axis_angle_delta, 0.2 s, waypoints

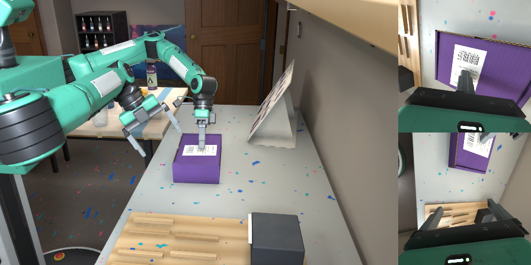R 524 -64 195, 50 3 -87, 80 37 47, 110. L 618 129 87, 1 -43 -90, -3 90 -43, 0. Base. Camera 748 -879 598, -12 90 -41, 99 13 -2

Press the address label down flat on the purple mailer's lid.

right position: 0.1 0.0 -0.1; rotation: -0.31 0.95 -0.06 0.1
left position: 0.6 0.0 0.4; rotation: 0.65 0.64 0.41 0.2; gripper: 0.0
base: 0.0 0.0 0.0
